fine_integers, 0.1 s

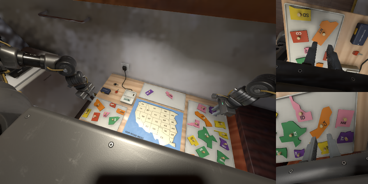R 479 -411 143, 0 0 -100, 100 -3 0, 24. L 352 436 143, 0 0 -100, 99 -13 0, 24. Base. Camera 119 18 728, 53 15 -83, 27 -96 0
47894,-41066,14255,-22508,-21905,-35,2437,35232,43552,14250,-23619,-20676,14,2417,0,0,0

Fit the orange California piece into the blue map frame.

47954,-40988,14326,-22516,-21913,-12,2437,35094,43717,14239,-23631,-20688,14,2417,-4,0,-206
